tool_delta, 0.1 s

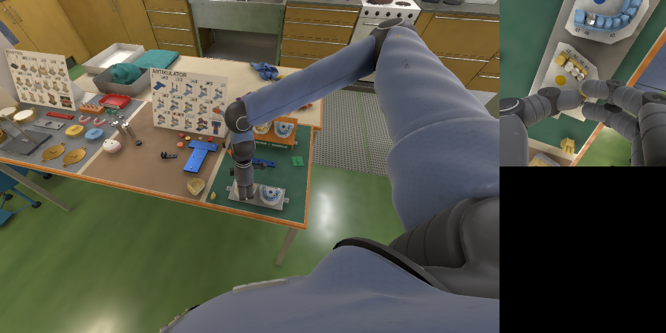R -25 718 431, -1 100 -1, 17 -1 -99, 0, tips 0 -13 159, 15 8 160, -15 10 160. Base. Head -20 52. Camera 767, 0 79 61, 100 0 0

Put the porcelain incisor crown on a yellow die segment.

R500500504500500500501t500500499i500500500m500498499 B500500500
